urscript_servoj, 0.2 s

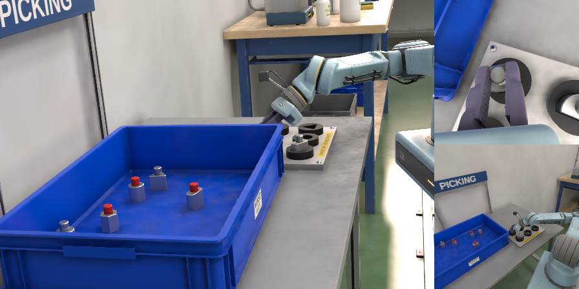R joints 99 100 86 135 63 -54 53, 477 -212 85, 81 13 -57, 16 -99 0, 17. Torso joints 517. Base. Camera 652 1331 542, -4 -95 -30, -99 7 -8
servoj([1.7213, 1.7457, 1.5017, 2.3604, 1.1025, -0.9470, 0.9287])
rq_move(196)
set_torso([0.517])
set_base([0.000, 0.000, 0.0000])

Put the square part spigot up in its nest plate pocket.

servoj([1.7232, 1.7562, 1.4909, 2.3570, 1.0905, -0.9431, 0.9233])
rq_move(255)
set_base([0.000, 0.000, 0.0001])
